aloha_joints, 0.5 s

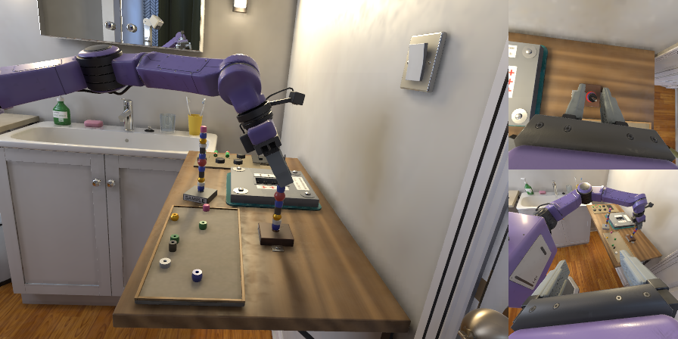R joints 125 61 99 107 131 83 -74, 365 -85 1278, -6 86 -50, 95 21 25, 94. L joints 117 51 61 64 72 75 10, 691 466 1005, 48 17 -86, 32 -95 0, 30. Torso joints 684. Camera 820 -150 1216, -29 91 -31, 94 33 9
[2.034, 0.894, 1.057, 1.124, 1.255, 1.302, 0.180, 0.32, 2.175, 1.061, 1.734, 1.875, 2.288, 1.457, -1.291, 1.00, 0.684]

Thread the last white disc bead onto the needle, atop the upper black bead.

[2.111, 1.035, 1.047, 1.413, 1.121, 1.354, 0.322, 0.32, 2.175, 1.062, 1.735, 1.877, 2.288, 1.456, -1.289, 1.00, 0.684]
